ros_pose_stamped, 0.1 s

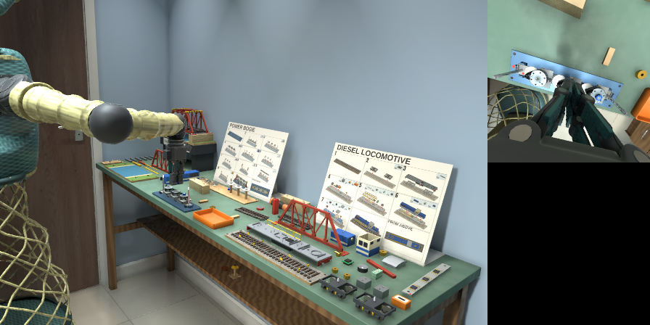R 502 -534 93, 0 1 -100, -24 -97 -1, 3. Base. Camera -559 -1681 529, 78 59 -22, 61 -79 3
pose: {position: {x: 0.5025, y: -0.5336, z: 0.0927}, orientation: {x: -0.992, y: 0.123, z: 0.001, w: 0.004}}
gripper: {position: 0.0034}
base: {forward: 0.0000, left: 0.0000, turn_left: 0.000}

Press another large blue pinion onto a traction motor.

pose: {position: {x: 0.5030, y: -0.5334, z: 0.0821}, orientation: {x: -0.992, y: 0.123, z: -0.001, w: 0.004}}
gripper: {position: 0.0000}
base: {forward: 0.0001, left: 0.0000, turn_left: 0.000}
